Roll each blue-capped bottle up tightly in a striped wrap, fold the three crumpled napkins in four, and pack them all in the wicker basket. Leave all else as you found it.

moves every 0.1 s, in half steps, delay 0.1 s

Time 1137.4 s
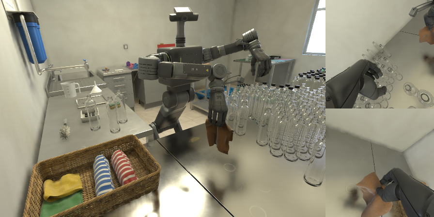C522 R560590420501599510488510401000t515546622i517558626m504554624r487550622l473552609e483529441 L631552492500600500467500595030t515476625i521431625m504431625r487430622l472428610e657515586

hold
hold
hold
hold
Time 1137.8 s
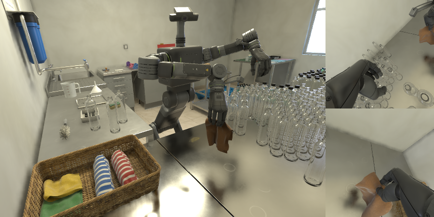C522 R560589421502599510488510401000t515546622i517558626m504554624r487550622l473552609e483529441 L630552492500600500467500595030t515476625i521431625m504431625r487430622l472428610e657515586

hold
hold
R485494499500502500500
R472492491502504498500
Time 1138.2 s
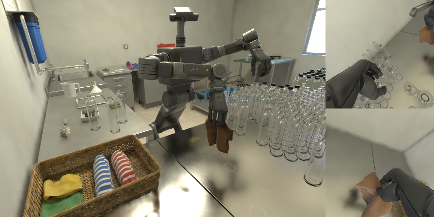C522 R560590421501599510488510401000t515546622i517558626m504554624r487550622l473552609e483529441 L631552492500600500467500595030t515476625i521431625m504431625r487430622l472428610e657515586

R454488483504508497500
R441486479505508497500
R428484476505510497500
R421484473505512495500
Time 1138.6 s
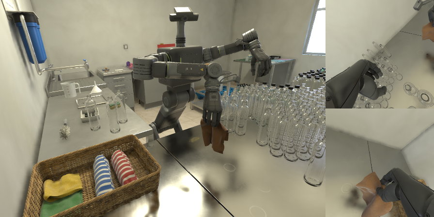C522 R552588418503599512483512402000t515546622i517558626m504554624r487550622l473552609e476529442 L631552492500600500467500595030t515476625i521431625m504431625r487430622l472428610e657515586

R417484472505514495500e428492519
R417484472505512497500
R417486472504512497500
R419488472504512497500
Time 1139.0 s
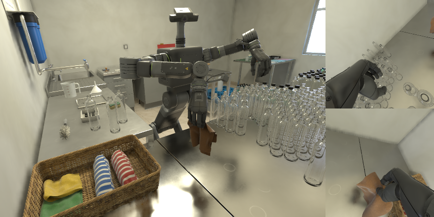C522 R536585412508599515476517404000t515546622i517558626m504554624r487550622l473552609e461528445 L630552492500600500467500595030t515476625i521431625m504431625r487430622l472428610e657516586

R417492472504512497500
R417492474504512497500
R415490474503512495500
R417492474503512495500e445502531
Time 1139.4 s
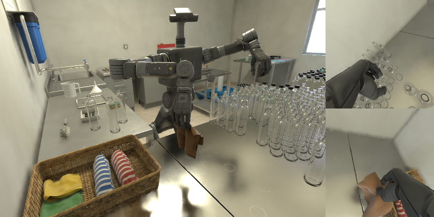C522 R520583406511598517468520407000t515546622i517558626m504554624r487550622l473552609e448530450 L630552492500600500467500595030t515476625i521431625m504431625r487430622l472428610e657516586

R418494476502512498500e453500530
R418494476502512498500
R418496476502512498500
R417494474502514498500
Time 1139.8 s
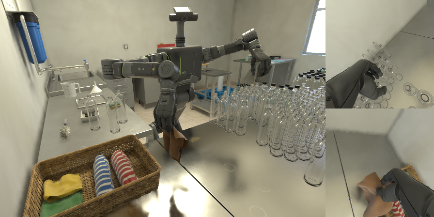C522 R504583401515597517461522410000t515546622i517558626m504554625r487550622l473552609e438531456 L630552492500600500467500595030t515476625i521431625m504431625r487430622l472428610e657515586

R418496476502512498500
R418496476500512498500
R418496476500512498500
R418496476500512500500
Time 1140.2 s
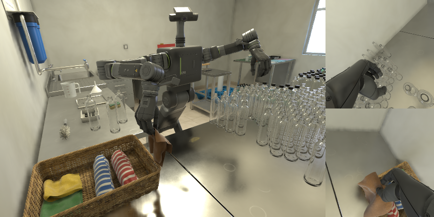C522 R487582395519597517454524414000t515546622i517558626m504554625r487550622l473552609e431532462 L630552492500600500467500595030t515476625i521431625m504431625r487430622l472428610e657515586

R418498476500512500500
R420498477498510500500
R420500477498510498500
R418502478498510498500
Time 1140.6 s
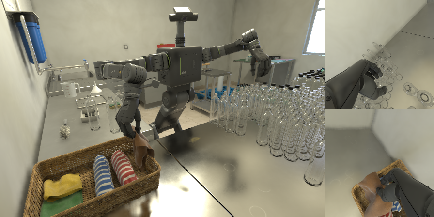C522 R470582390521597516448524418000t515546622i517558626m504554625r487550622l473552609e426533467 L630552492500600500467500595030t515476625i521431625m504431625r487430622l472428610e657515586

R418504480498512498500
R418504480498512500500
R420508479498510500500i503480492
R420510479496510501500
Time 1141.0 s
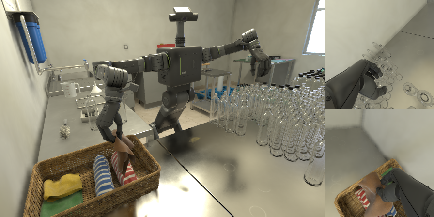C522 R454583385523596513442524422000t515546622i517558626m504554625r487550622l473552609e423534470 L630552492500600500467500595030t515476625i521431625m504431625r487430622l472428610e657515586

R419512482496510499500
R419512482496510499500t501522488r500499500l500499500
R419516482498512498500
R423518481496512499500
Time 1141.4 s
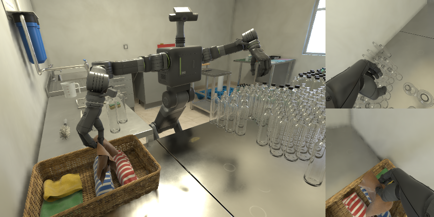C522 R437586381524597510437523426000t518547622i526556626m505553624r487550622l473552609e422534472 L630552492500600500467500595030t515476625i521431625m504431625r487430622l472428610e657515586

R425524481496510501500
R427528480496510501500
R433540481496510501500
R442552483496510501500
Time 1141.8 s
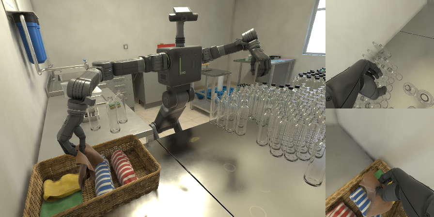C522 R421591377526596506432523430000t518547622i526556626m505553624r487549622l473551609e423534470 L630552492500600500467500595030t515476625i521431625m504431625r487430622l472428610e657515586

R454556487495508503500
R462554491495508503500
R472542493496506503500e517506482
R481532496e518504480
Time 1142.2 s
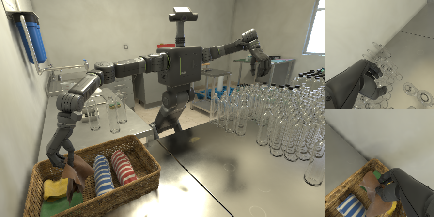C522 R411603373525597502428520434000t518547622i526556626m505553624r487549622l473551609e426536467 L630552492500600500467500595030t515476625i521431625m504431625r487430622l472428610e657515586

R493514497498502502500
hold
R500496502
R500496502
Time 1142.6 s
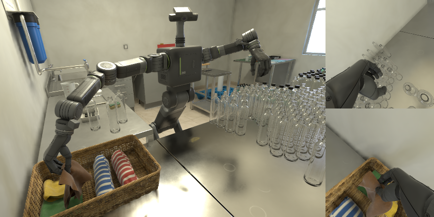C522 R408607372524597501426519435000t518547622i526556626m505553624r487549622l473551609e429537464 L630552492500600500467500595030t515476625i521431625m504431625r487430622l472428610e657515586

hold
hold
hold
hold
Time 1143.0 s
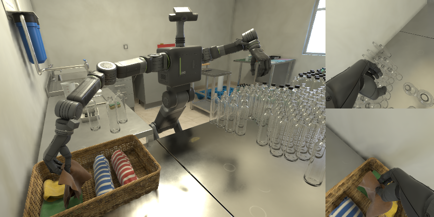C522 R408607372524597501426519435000t518547622i526556626m505553624r487549622l473551609e429537464 L630552492500600500467500595030t515476625i521431625m504431625r487430622l472428610e657515586

hold
hold
hold
hold
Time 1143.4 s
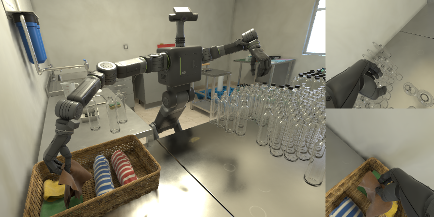C522 R408607372524597501426519435000t518547622i526556626m505553624r487549622l473551609e429537464 L630552492500600500467500595030t515476625i521431625m504431625r487430622l472428610e657515586

hold
hold
hold
R509484504500500498500
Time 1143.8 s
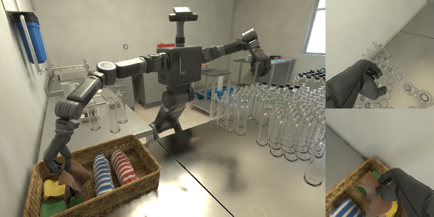C522 R408607372524597501426519435000t518547622i526556626m505553624r487549622l473551609e429537464 L630552492500600500467500595030t515476625i521431625m504431625r487430622l472428610e657515586

R518468507500498498500
R527450511502496500500
R536438515502494500500
R550430516502492500500
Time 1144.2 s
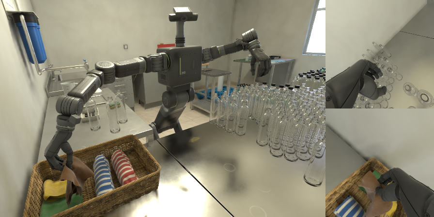C522 R411602373525597501427519434000t518547622i526556626m505553624r487549622l473551609e426536467 L630552492500600500467500595030t515476625i521431625m504431625r487430622l472428610e657515586

R563430520502490500500
R576440521504488501500
R584454524503488504500
R591466525503486504500
